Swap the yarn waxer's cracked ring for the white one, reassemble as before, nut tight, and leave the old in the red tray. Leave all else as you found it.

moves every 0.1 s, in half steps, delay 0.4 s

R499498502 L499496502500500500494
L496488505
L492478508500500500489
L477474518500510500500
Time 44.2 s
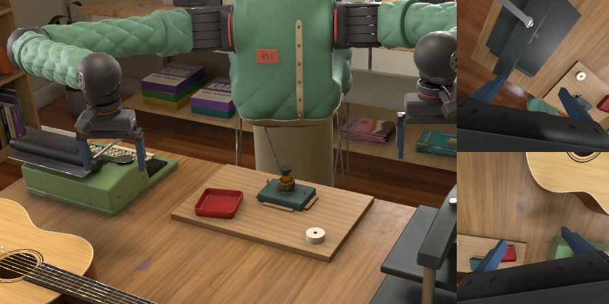C528 R427682582500600500401500514110e361645689 L591678567500600500401500514110e681640655

L458478532500526500494
L444486543498544499500
L435498548500560500494e477500479
L433508549500578500500e474502475
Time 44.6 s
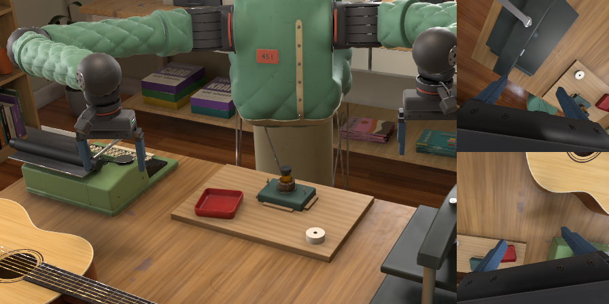C528 R427682582500600500401500514110e361645689 L589676568500600500401500515099e680639655

R501496503 L433512549500596500494e471510472
L433516549500606500500e470516469
L435520550502608501494e468518469
L435520550502608501500e466518468
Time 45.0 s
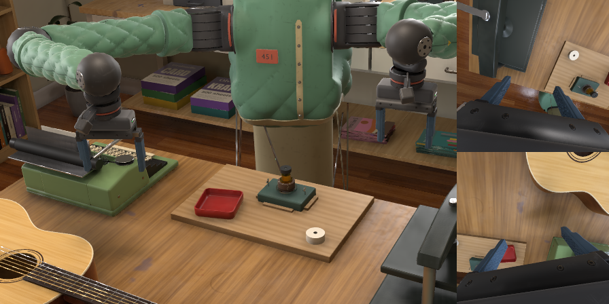C528 R427682582500600500401500514110e361645689 L577674577500600500413500550087e678638653

L435522548500606500494e464520467
L435522548500608500500e462522466
L435524548500608500495e461524465
L438526547500608500500e458522466
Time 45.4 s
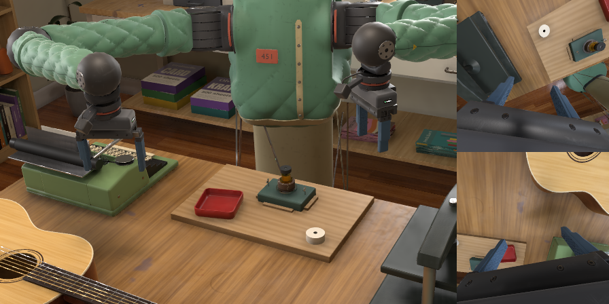C528 R427682582500600500401500514110e361645689 L563679587500600500475500597075e673640648

L436526546500608500494e456522466
L438528547500606500500e454528465
L438528547502606501494e454530465
L440530548502608501500e452530466
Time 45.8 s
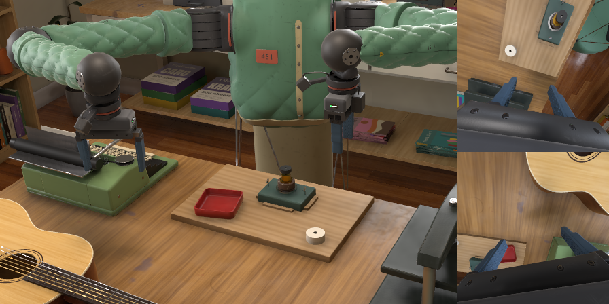C528 R427682582500600500401500514110e361645689 L547685598500600500562500579064e665644641

L441530546500608500494e449528467
L442530542500608500500e453530468
L447530540500608500500e454534471
L460526533499596502500e459530478
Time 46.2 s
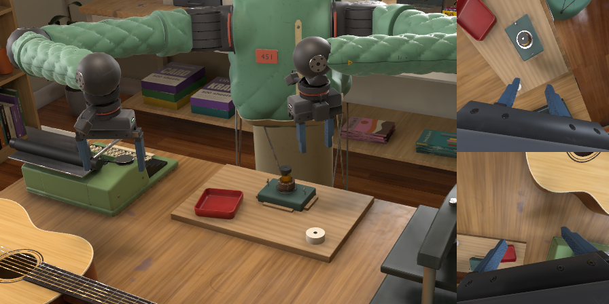C528 R426682582500600500401500514110e361645689 L533692608501600500600499509052e656649634

L473520521501582503500e470526485
L488508512502554501500
L498502505500522500500
L501498503
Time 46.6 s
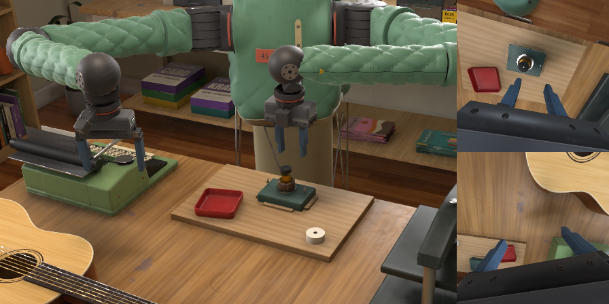C528 R426682582500600500401500514110e361645689 L522698616501600499582499442046e648652630

hold
L502498501500500500500
hold
L502498505
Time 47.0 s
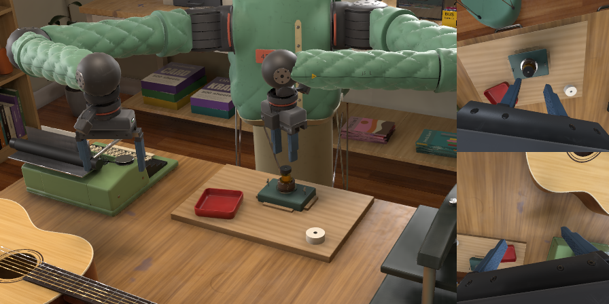C528 R427682582500600500401500514110e361645689 L520700618500600500559500419046e645655628

L504500515
L505502524500498500500
L503510523
L502516516500498500500
L501524507
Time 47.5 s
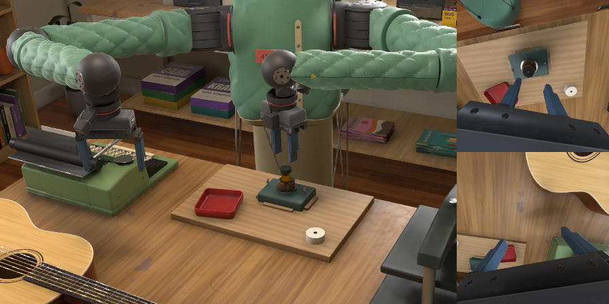C528 R426682582500600500401500514110e361645689 L519701618500600500559500419046e645655628

L501528503
L502532501
L502536501
L501530503
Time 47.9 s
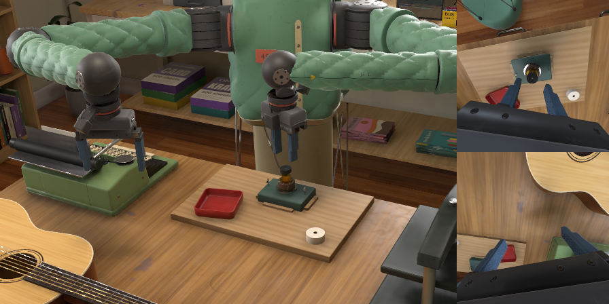C528 R426682582500600500401500514110e361645689 L520704622501600500560499420046e645657628

L503518503
Le498504499
L502500501
hold
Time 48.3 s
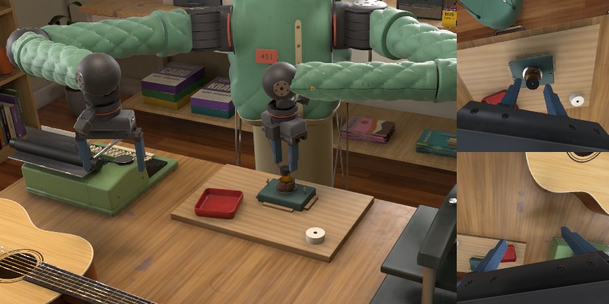C528 R426682582500600500401500514110e361645689 L520712622501600500560500420046e645662628

L501498503499500502460
L502498501499500502460
L504498502500500500460
hold
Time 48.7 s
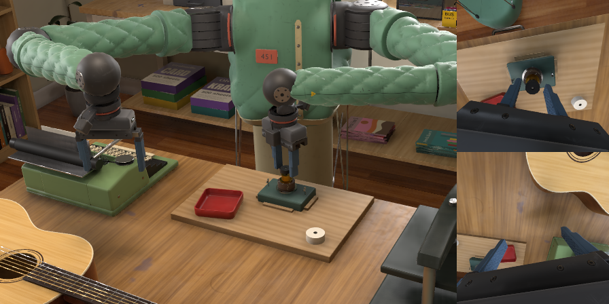C528 R426682582500600500401500514110e361645689 L520713622501600500560499420046e645661628

L501496503
hold
L502498501500500500460
L502498501500500500475
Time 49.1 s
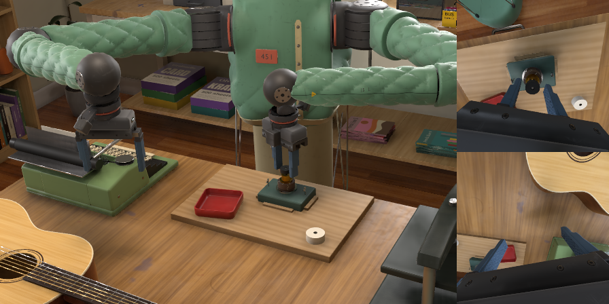C528 R426682582500600500401500514110e361645689 L520713622500600500560500420046e645662628

hold
hold
hold
hold
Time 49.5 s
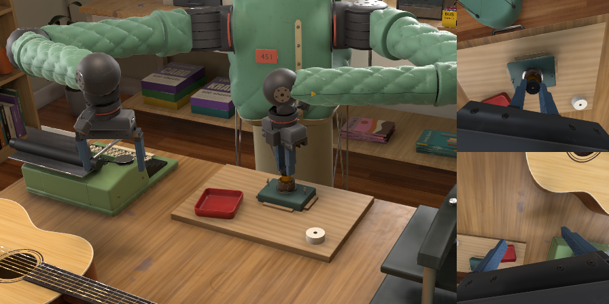C528 R426682582500600500401500514110e361645689 L520713622500600500560500420025e645662628

L502498501499454502500
L502498501499408502500e498502499
L502498501500392500500
L502498501500388500500
L502498501500388500500e496500498
L502498501500392500500
L502498501498390499500
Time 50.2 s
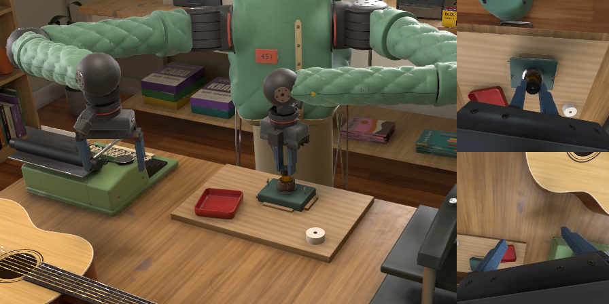C528 R426682582500600500401500514110e361645689 L520713622500600500582500443025e645661628

L502498501498390499500e501496498
L502498501499390502500
L504498502500392500500
L504498502500390500500e498498499
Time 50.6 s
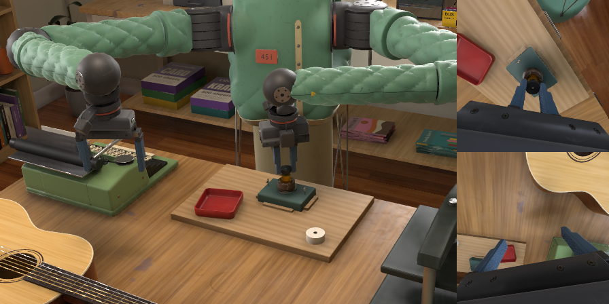C528 R426682582500600500401500514110e362645689 L520713622500600500597500523025e645660628

L504498502498390499500
L504498502498388499500
L504498502500390500500e498494499
L504498502500390500500
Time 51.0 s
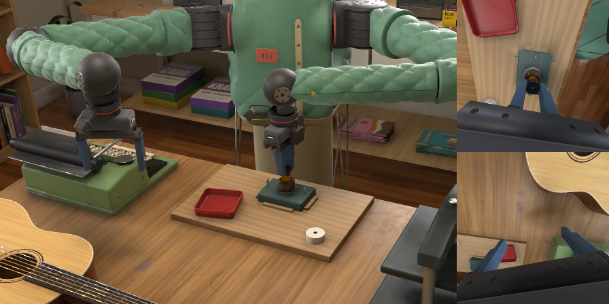C528 R426682582500600500401500514110e361645689 L520713622500600500550500587025e645659628

L504498502498392499500
L504498502500390500500
L504498502500390500500e496496498
L504498502498392499500
